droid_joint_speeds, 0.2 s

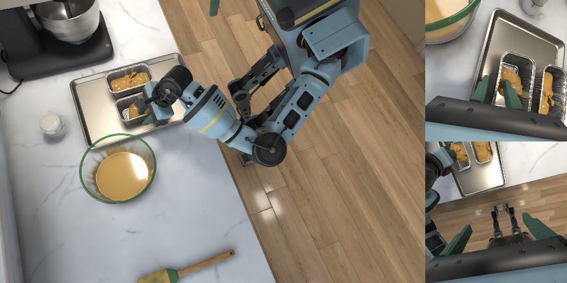R joints 154 9 -82 89 -53 102 -93, 365 22 308, 0 0 -100, 0 -100 0, 110. L joints 89 36 -54 102 53 -88 57, 611 179 42, 48 -15 -87, 5 -98 19, 32. Torso joints 407. Camera 658 706 952, -22 -37 -90, -93 35 8

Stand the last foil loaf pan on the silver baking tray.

[0.00, 0.00, 0.00, 0.01, 0.00, 0.00, 0.00, 0.00, 0.12, 0.10, 0.13, 0.27, 0.18, -0.29, 0.11, 0.35, 0.000]
